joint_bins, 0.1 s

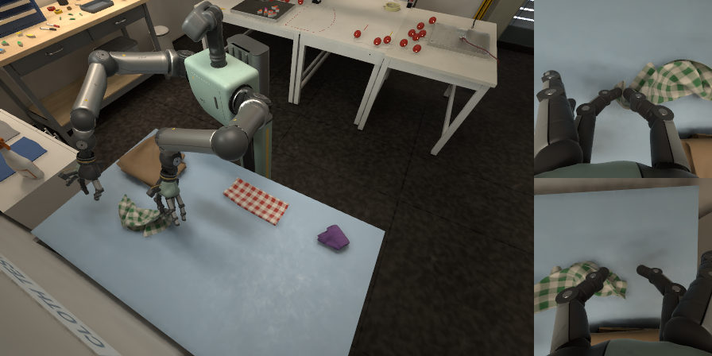R joints 111 14 -116 75 -56 5 -133, 729 -53 962, 43 13 -90, 30 -95 1, 40, tips 0 -29 145, 23 102 129, 0 28 146, -23 102 129. L joints 119 36 -120 123 -73 -19 -81, 562 212 942, 51 14 -85, 26 -97 -1, 0, tips 0 9 146, 23 -90 139, 0 -8 148, -23 -80 144. Torso joints 669. Base. Camera 629 850 1824, -43 -42 -80, -71 71 0

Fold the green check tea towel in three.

129 134 127 130 128 128 126 80 128 128 128 128 128 128 128 128 128 128 128 128 126 121 130 122 128 129 128 0 128 128 128 128 128 128 128 128 128 128 128 128 128 126 133 130
